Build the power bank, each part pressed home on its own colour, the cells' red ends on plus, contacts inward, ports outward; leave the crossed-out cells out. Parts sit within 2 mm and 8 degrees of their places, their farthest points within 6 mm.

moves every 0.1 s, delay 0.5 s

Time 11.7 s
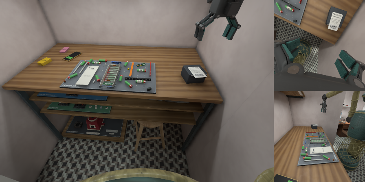C545 R579554381500600500600500508112e532458277

hold
B501500504
B504500516
B509500532
R497501502 B512501546
B515501557
R498499500 B518501564
R499499500 B519501567
R499500501 B518501569
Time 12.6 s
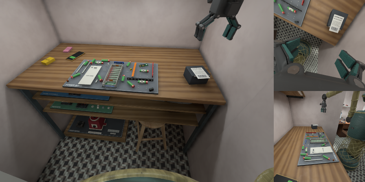C545 R579554381499600500600501508112e533458276

B517501566
B516501557
B513501547
R501500499 B509500533
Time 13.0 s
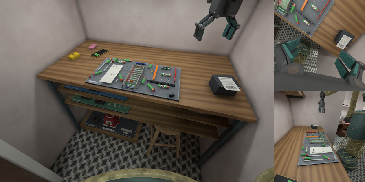C545 R578554381500600500600500508112e534458275

B505500518
R502499498
R502499498
hold
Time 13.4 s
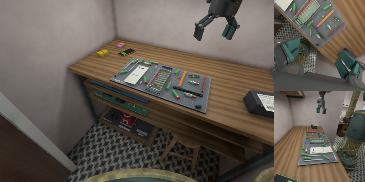C545 R578554382500600500600500508112e533458275

hold
hold
hold
hold
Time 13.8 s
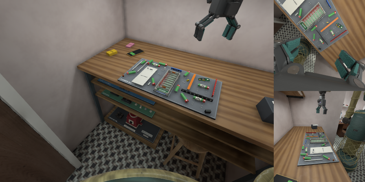C545 R579554381500600500600500508112e532458277

hold
hold
Re500497501
Re500494502
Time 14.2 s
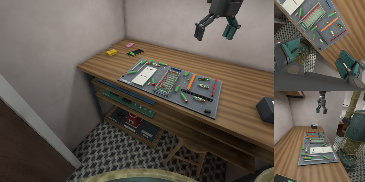C545 R579554381500600500600500508112e532458277

R500501500e500493503
Re500492504
Re501491504
Re501489504
Re501488505
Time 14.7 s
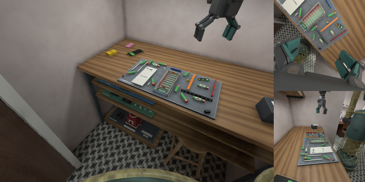C545 R579555381500600500600500508112e532458277

Re501487505
Re501486506
Re501485507
Re501484508
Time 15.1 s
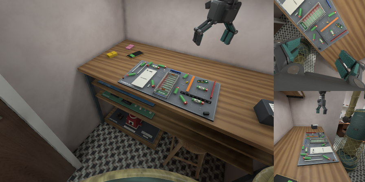C545 R579560381500600500600500508112e533459278

Re501483509
Re502482509
R499500500e502482509
Re502483510
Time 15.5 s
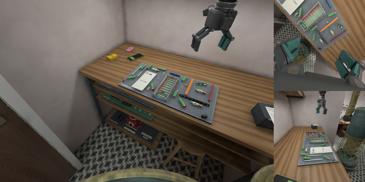C545 R579567381500600500600500508112e533460281

Re503483510
R500500500e503483510
Re503483510
R500500500e504484510
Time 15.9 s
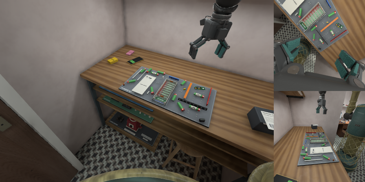C545 R579576381500600500600500508112e534461284

Re504485510
Re503485510
Re503485510
Re503485511
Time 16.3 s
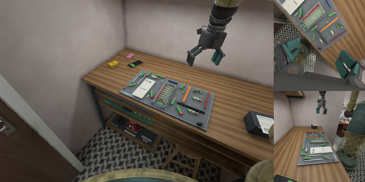C545 R579585381500600500600500508112e535463289

Re503485511
Re504485511
Re504485511
R500499500e504485511
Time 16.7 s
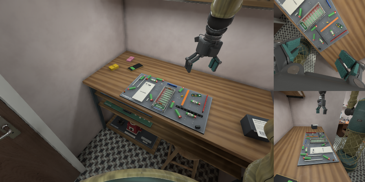C545 R579594381500600500600500508112e536465293

Re505486512
Re504487511
Re503490508
R499499500e503492507
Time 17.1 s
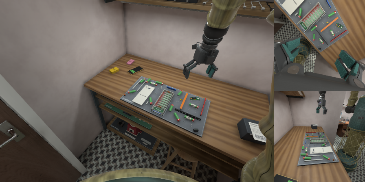C545 R579603381500600500600500508112e538467298

Re502493506
Re502494505
hold
Re502496502
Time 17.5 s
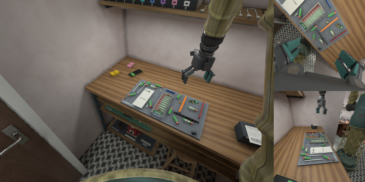C545 R579612381500600500600500508112e539470304

hold
hold
hold
hold
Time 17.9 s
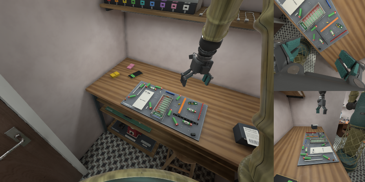C545 R579616381500600500600500508112e541471307

hold
R500501499500499500500
R501505499499497499500e505501505
R503511498498496499500e509503509
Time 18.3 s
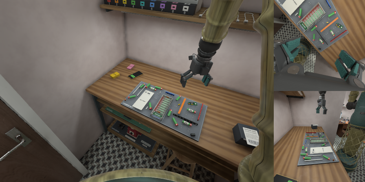C545 R579617381500600500600500508112e541471307

R504517497497494499500e514505511
R504522497496491498500e519508513
R505526497495489497500e523510516
R505529496496487498500e526512518
R504532497496485499500e530514519
R504535498496484499500e533517521
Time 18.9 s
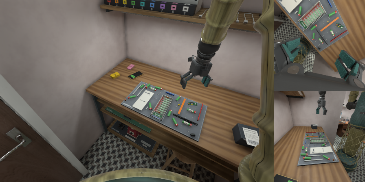C545 R579620381501600498599500512112e543472309

R503536500498483499500e535519521
R501536502499483500500e535520519
R499536502500482501500e536523518
R498535503501482502500e536523516
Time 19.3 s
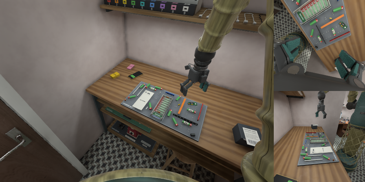C545 R581631379504600492596498528112e553476316

R497533504501484503500e535523515
R495531504502485503500e534523513
R494528504503485503500e532522510
R493524504503487504500e528521508
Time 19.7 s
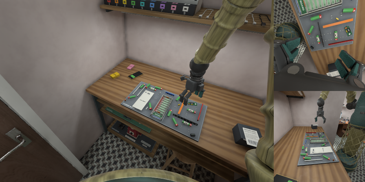C545 R583647379508599489585499552112e568485326

R493520504503489504500e525518506
R494517504503491503500e521516505
R495513504503493503500e516513504
R497509502503495502500e512509502
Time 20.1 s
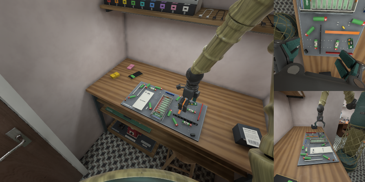C545 R581662381506600493569501572112e583496333

R498504501502497501500
R498501500
hold
hold
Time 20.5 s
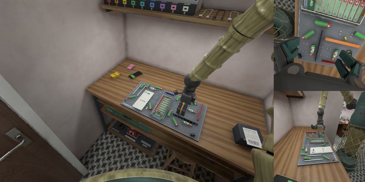C545 R578672383502600498555501584112e594504337

hold
R500503500
R500508500
R499517500
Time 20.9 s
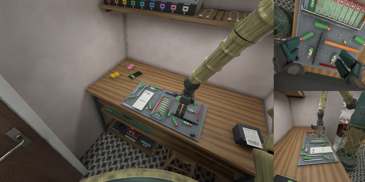C545 R577675384500600500550500586112e597507337

R499524500500500500460
R500523500500500500460
R500516499500500500460
R500509499500500501460
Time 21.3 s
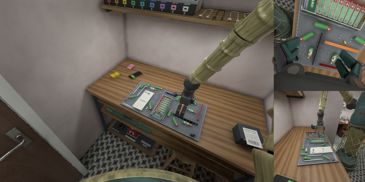C545 R577675384500600500551500586112e597507338

R499504500500500500460
R500501500500500500460
R499500500500500500479
hold
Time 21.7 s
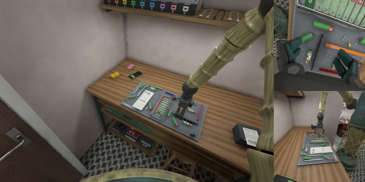C545 R578684384500600500550500586094e595514343

hold
hold
R500504500
R499509500
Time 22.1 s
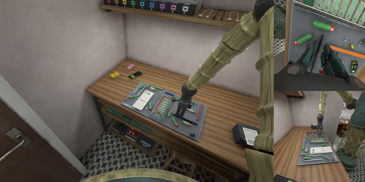C545 R577687384500600500550500586016e595516344

R499512500
R499511500
R499507500
R499504500
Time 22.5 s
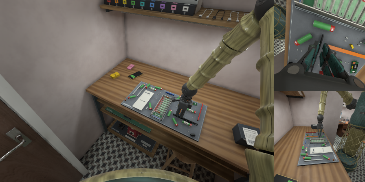C545 R577687384500600500550500586014e595516344

hold
hold
R500500500501500500486
hold
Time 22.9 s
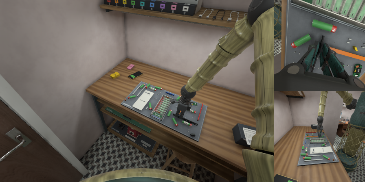C545 R577692384500600500551501586014e593520347

R499499500500500500500
hold
hold
R500500499
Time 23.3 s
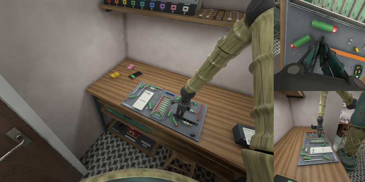C545 R577693384500600500551500586014e593521347

hold
hold
hold
hold
R500494500
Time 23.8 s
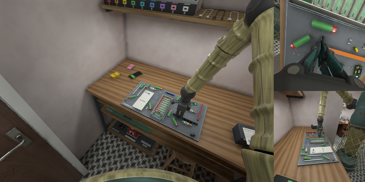C545 R577693384499600500551500586005e593521347

R500486500
R499476501500502500500
R498470503500506500500
R496474509500514500500
R494482516500522500500
R493492520500527499500
